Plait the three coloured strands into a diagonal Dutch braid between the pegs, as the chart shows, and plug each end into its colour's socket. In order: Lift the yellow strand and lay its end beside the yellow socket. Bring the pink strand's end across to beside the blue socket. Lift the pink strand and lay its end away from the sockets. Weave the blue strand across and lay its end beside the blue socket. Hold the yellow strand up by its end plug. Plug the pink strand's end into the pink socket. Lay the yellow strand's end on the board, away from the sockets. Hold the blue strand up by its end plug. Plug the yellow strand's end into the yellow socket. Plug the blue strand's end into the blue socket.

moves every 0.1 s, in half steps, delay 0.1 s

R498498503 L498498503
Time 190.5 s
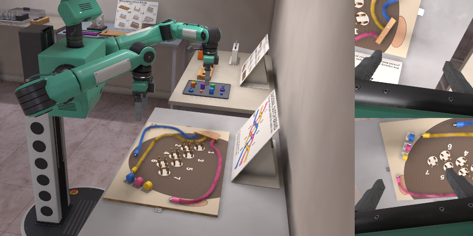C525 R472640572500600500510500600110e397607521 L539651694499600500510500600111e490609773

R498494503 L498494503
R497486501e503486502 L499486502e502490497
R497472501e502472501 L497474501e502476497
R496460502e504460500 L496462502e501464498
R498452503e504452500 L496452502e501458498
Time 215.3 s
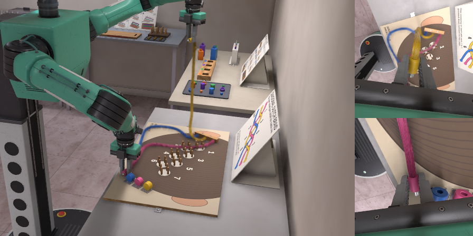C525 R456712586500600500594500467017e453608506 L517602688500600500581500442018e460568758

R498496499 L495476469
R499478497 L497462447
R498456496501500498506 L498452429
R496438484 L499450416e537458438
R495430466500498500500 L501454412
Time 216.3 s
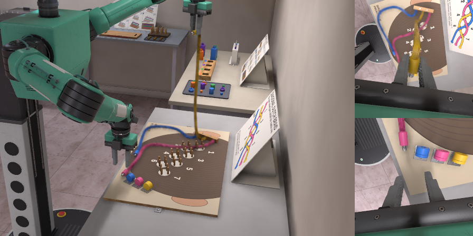C525 R454692566500600500596500473038e437593488 L520586652500600500581500442018e475554732

R486456403500490500500e380486428 L520506421e531492421
R487460401500490500500 L524518428e530506427
R490460408498490499500e386490453 L528526438e525506436
R491468425497490501500e406508467 L526536448
R492476446 L521540454
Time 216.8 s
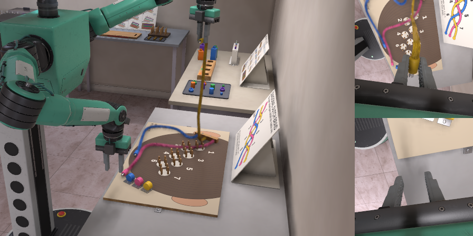C525 R451681540501600500598499482038e405590469 L527590632499600501581501442018e482553714

R495486474 L513546463
L505548473
R499498502500498500500 L492546481
L479544488
L465542493e505514508
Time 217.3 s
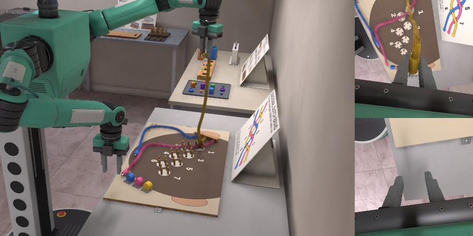C525 R451679534500600500599500485038e395591466 L528602623500600500581500442018e486558706

L453546497e502512515
L441546502e501514522
L432548504e500518523
L425550504e499516521
L419550503e500516519
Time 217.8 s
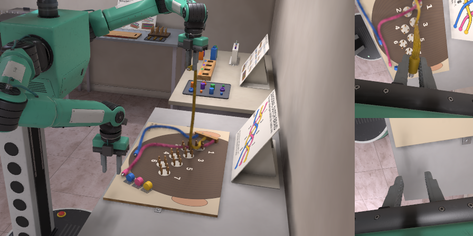C525 R450679534500600500599500485038e395590466 L514615622500600500581500442018e486561711

L413550501e502516513
L410552498e503516507
L412552491e507518497
L412554487e509516485
L415556486e511516478
